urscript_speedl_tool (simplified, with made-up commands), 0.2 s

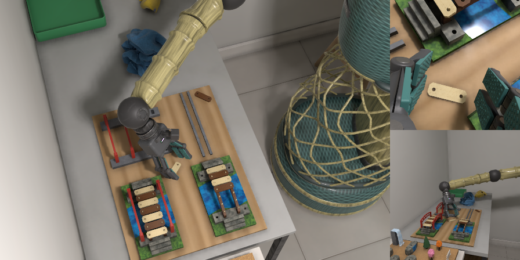R -32 1434 674, 50 82 -27, -48 0 -88, 65. Camera 2299, 1 88 48, 100 -2 0

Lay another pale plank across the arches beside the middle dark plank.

speedl(in_tool([-0.012, -0.003, 0.021, 0.00, 0.00, 0.00]), a=5)
rq_move(106)
